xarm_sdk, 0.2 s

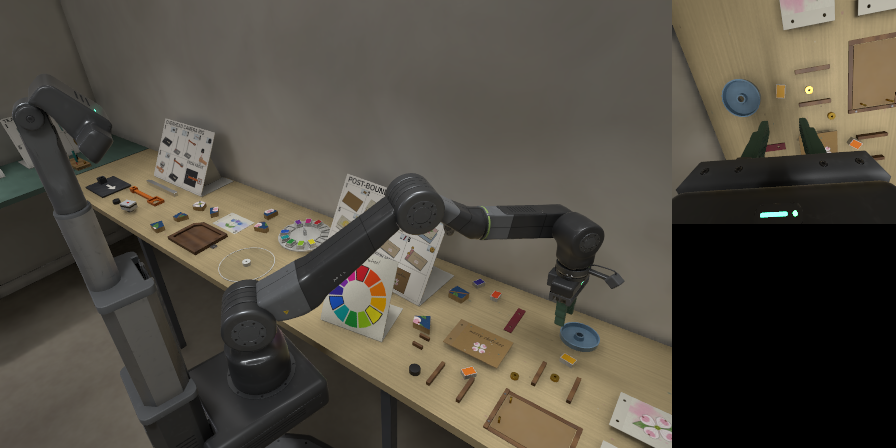R 683 -393 148, 1 -6 -100, -99 -14 0, 43. Base. Camera -181 -726 928, 48 70 -53, 80 -60 -7
arm.set_servo_cartesian([683.5, -393.3, 148.4, 180.0, -3.3, -81.9])
arm.set_gripper_position(330)
base.move(0.0, 0.0, 0.0)

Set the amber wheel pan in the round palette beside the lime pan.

arm.set_servo_cartesian([693.5, -420.5, 105.6, 180.0, -3.8, -85.3])
base.move(-0.1, 0.1, 0.0)
